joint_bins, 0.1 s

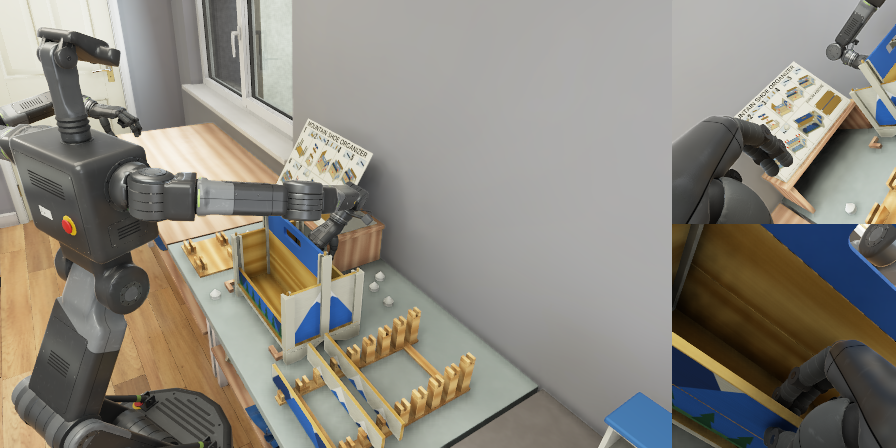R joints 82 45 -105 55 116 -102 -149, 433 -386 926, -1 -1 -100, -92 39 1, 4, tips 15 36 124, 23 55 125, 6 55 125, -9 40 60, -19 36 57. L joints 108 103 -98 111 145 -61 -63, 336 355 1183, 25 -43 -87, -43 75 -50, 60, tips 15 -9 124, 24 -84 125, 6 -84 125, -10 -40 66, -21 -39 60. Torso joints 386. Base. Camera -533 -1043 1719, 73 47 -49, 56 -83 4

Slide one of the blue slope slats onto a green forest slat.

128 128 128 128 128 128 128 0 128 123 129 128 131 129 128 131 129 128 128 128 129 128 128 128 128 128 128 128 128 128 158 128 128 128 128 128 128 128 128 128 128 128 128 128 128 128 128 128 128 128
